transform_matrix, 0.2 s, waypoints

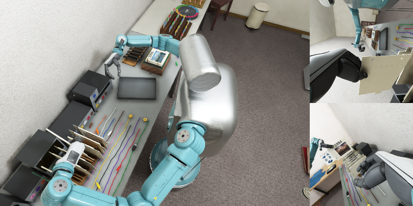R 497 -119 321, -57 74 -36, 82 55 -17, 21, tips 15 29 124, 24 65 125, 7 65 125. L 519 339 378, 61 -41 -68, 32 91 -26, 0, tips 15 -40 124, 23 -54 125, 7 -56 125. Base. Camera 171 536 1110, 7 -55 -83, -98 -21 5
right matrix: -0.071 0.817 -0.573 0.497 0.396 0.550 0.735 -0.119 0.916 -0.174 -0.362 0.321; gripper: 0.021; thumb: 0.015 0.029 0.124; index: 0.024 0.065 0.125; middle: 0.007 0.065 0.125
left matrix: -0.725 0.323 0.608 0.519 0.064 0.911 -0.408 0.339 -0.685 -0.258 -0.681 0.378; gripper: 0.000; thumb: 0.015 -0.040 0.124; index: 0.023 -0.054 0.125; middle: 0.007 -0.056 0.125
base: 0.000 0.000 0.000

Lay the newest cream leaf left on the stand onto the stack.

right matrix: -0.072 0.817 -0.572 0.497 0.396 0.550 0.735 -0.119 0.915 -0.174 -0.363 0.321
left matrix: -0.690 0.427 0.584 0.496 0.098 0.855 -0.510 0.290 -0.717 -0.294 -0.632 0.367; thumb: 0.017 -0.057 0.118; index: 0.022 -0.046 0.122; middle: 0.006 -0.046 0.121
